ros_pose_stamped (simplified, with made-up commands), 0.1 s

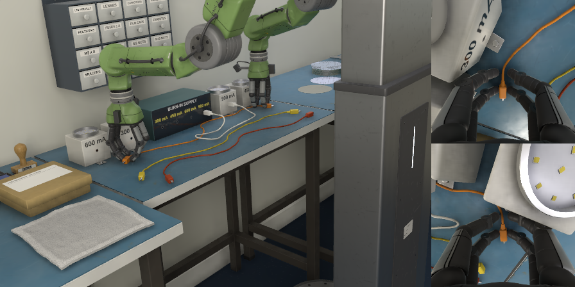R 489 -315 777, 1 -1 -100, 41 -91 1, 13, tips 18 -13 147, 18 16 146, -18 15 147, -18 -15 147. L 488 257 775, 1 0 -100, -88 -47 0, 13, tips 19 14 146, 18 -15 147, -18 -15 147, -18 15 147. Base. Camera -578 1012 1248, 66 -67 -34, -73 -68 -7
right_pose: {position: {x: 0.4885, y: -0.3152, z: 0.7773}, orientation: {x: 0.978, y: 0.209, z: 0.002, w: 0.004}}
right_gripper: {position: 0.0128}
right_thumb: {thumb_x: 0.0183, thumb_y: -0.0131, thumb_z: 0.1468}
right_index: {index_x: 0.0184, index_y: 0.0157, index_z: 0.1464}
right_middle: {middle_x: -0.0184, middle_y: 0.0147, middle_z: 0.1468}
right_ring: {ring_x: -0.0184, ring_y: -0.0145, ring_z: 0.1468}
left_pose: {position: {x: 0.4877, y: 0.2566, z: 0.7751}, orientation: {x: -0.858, y: 0.514, z: -0.003, w: 0.000}}
left_gripper: {position: 0.0133}
left_thumb: {thumb_x: 0.0185, thumb_y: 0.0143, thumb_z: 0.1465}
left_index: {index_x: 0.0184, index_y: -0.0149, index_z: 0.1466}
left_middle: {middle_x: -0.0184, middle_y: -0.0148, middle_z: 0.1467}
left_ring: {ring_x: -0.0184, ring_y: 0.0150, ring_z: 0.1466}
base: {forward: 0.0000, left: 0.0000, turn_left: 0.000}

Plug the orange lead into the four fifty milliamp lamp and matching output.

right_pose: {position: {x: 0.4867, y: -0.3137, z: 0.7742}, orientation: {x: 0.978, y: 0.210, z: -0.002, w: 0.001}}
right_gripper: {position: 0.0034}
right_thumb: {thumb_x: 0.0182, thumb_y: -0.0075, thumb_z: 0.1469}
right_index: {index_x: 0.0184, index_y: 0.0111, index_z: 0.1468}
right_middle: {middle_x: -0.0184, middle_y: 0.0117, middle_z: 0.1469}
right_ring: {ring_x: -0.0184, ring_y: -0.0116, ring_z: 0.1468}
left_pose: {position: {x: 0.4878, y: 0.2567, z: 0.7746}, orientation: {x: -0.858, y: 0.514, z: -0.003, w: 0.000}}
left_gripper: {position: 0.0042}
left_thumb: {thumb_x: 0.0185, thumb_y: 0.0092, thumb_z: 0.1465}
left_index: {index_x: 0.0184, index_y: -0.0099, index_z: 0.1466}
left_middle: {middle_x: -0.0184, middle_y: -0.0108, middle_z: 0.1467}
left_ring: {ring_x: -0.0184, ring_y: 0.0109, ring_z: 0.1467}
base: {forward: -0.0001, left: 0.0000, turn_left: 0.000}
